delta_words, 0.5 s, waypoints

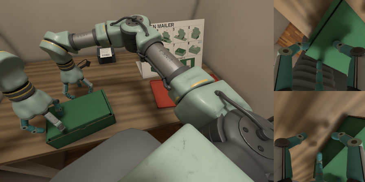R -279 438 382, 0 100 0, 42 0 -91, 73, tips 0 -45 147, 39 22 147, -39 22 146. L -299 395 186, 8 99 -12, -3 12 99, 71, tips 0 49 146, 34 -20 145, -37 -22 146. Base. Head -36 49. Camera 1303, 0 75 66, 100 0 0

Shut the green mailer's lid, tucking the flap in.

R near 1 open 1t500500500i500500500m500500500 L right 1 down 8 away 4 tipnear 1 ccw 1 close 2t500495498i502499499m501501498 B500500500 E501500
